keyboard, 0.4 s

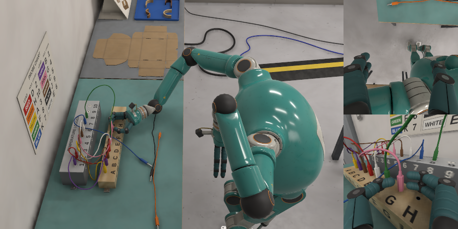R -271 1377 1375, -83 3 -56, -56 -3 83, 21, tips 0 -20 129, 12 19 131, -12 18 131. L 163 1099 958, 0 100 1, 4 -1 100, 126, tips 0 75 145, 12 -74 147, -12 -74 147. Base. Camera 1449, 0 69 73, 100 0 0

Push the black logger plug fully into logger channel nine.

R> d30 r18 w23 i2 q1 l1 index 0 -1 -1
